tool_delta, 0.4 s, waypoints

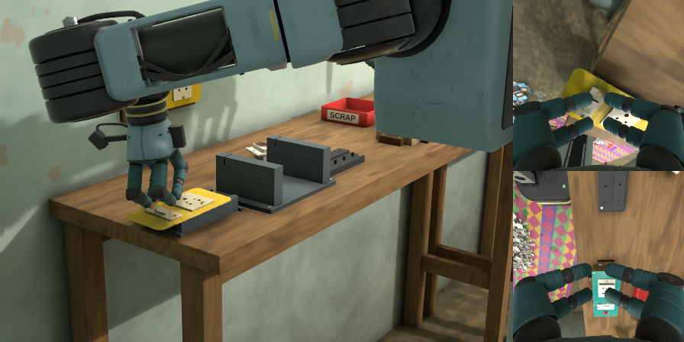R 265 290 1483, 0 100 0, -79 0 62, 14, tips 19 -15 109, 19 15 109, -19 15 109, -19 -15 110. L -135 402 1069, 13 99 -1, 18 -1 98, 12, tips 19 14 109, 19 -14 109, -19 -14 109, -19 14 109. Base. Camera 434, 0 31 95, 100 0 0

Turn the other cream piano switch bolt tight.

R500500500500500500499t500500500i500500500m500500500r500500500 L508518499493493380499t500500500i500500500m500501499r500500500 B500500500
